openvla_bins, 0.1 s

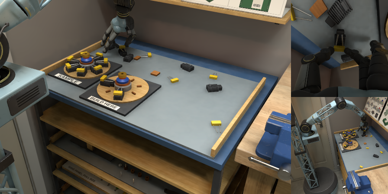R -127 -283 1657, -10 67 74, -94 19 -29, 30, tips 0 -28 176, 30 99 175, 0 25 178, -30 96 176. Camera 718, 0 -84 -54

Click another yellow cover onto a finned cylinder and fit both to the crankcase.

128 129 129 128 128 128 26 128 128 128 128 128 128 128 128 128 128 128 128
